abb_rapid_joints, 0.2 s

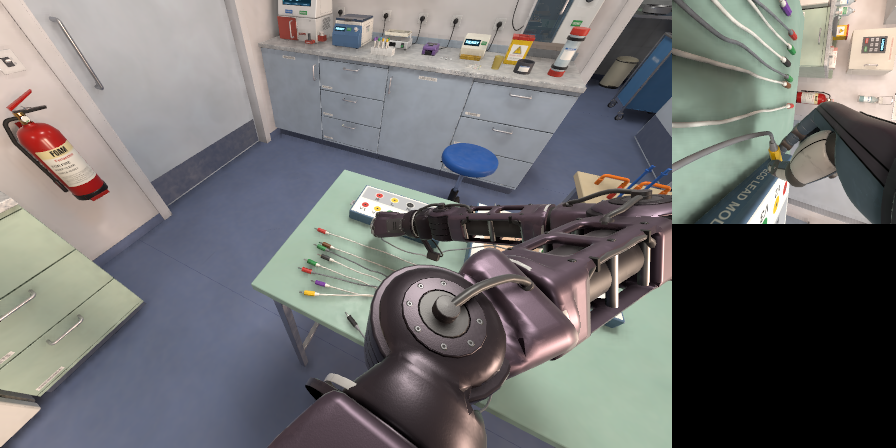R joints 88 128 -127 112 -8 7 20, 244 -513 895, 45 -53 -71, 77 64 1, 1, tips 13 30 104, 13 50 106, 6 37 56, -8 35 50, -18 34 45. Torso joints 692. Base. Head -56 48. Camera 92 -69 1412, 37 -56 -74, -83 -55 0
MoveAbsJ [88.5,128.0,-127.3,112.3,-8.4,6.7,19.5], vmax, fine, tool0;
g_MoveTo 1.5;
Set_thumb [12.9,29.5,104.2];
Set_index [13.1,49.8,106.0];
Set_middle [5.7,37.5,56.0];
Set_ring [-8.0,35.2,49.9];
Set_little [-17.8,33.9,45.2];
Set_torso [691.6];
Set_base [0.0,0.0,0.0];
Set_head [-56.5,47.6];

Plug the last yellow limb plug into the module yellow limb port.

MoveAbsJ [83.0,127.2,-121.5,111.7,-4.3,8.7,24.7], vmax, fine, tool0;
g_MoveTo 0.0;
Set_thumb [13.9,39.0,101.6];
Set_index [15.1,39.3,102.5];
Set_middle [5.7,36.9,55.2];
Set_ring [-8.0,35.3,49.9];
Set_little [-17.3,33.8,45.3];
Set_base [-0.2,0.0,0.0];
